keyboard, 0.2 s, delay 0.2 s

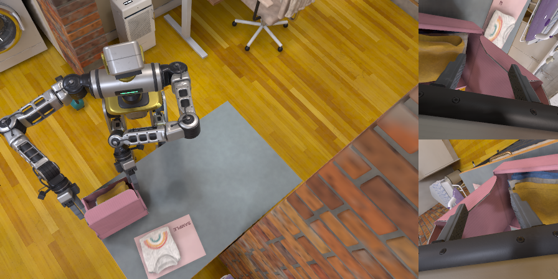R -402 1336 286, 45 71 -54, -29 69 66, 70. L -207 1336 405, 28 71 -65, 45 -69 -56, 70. Base. Camera 1546, 8 90 42, 100 -8 0

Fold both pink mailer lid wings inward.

R> d3 f6 s5 L> d3 f6 s5
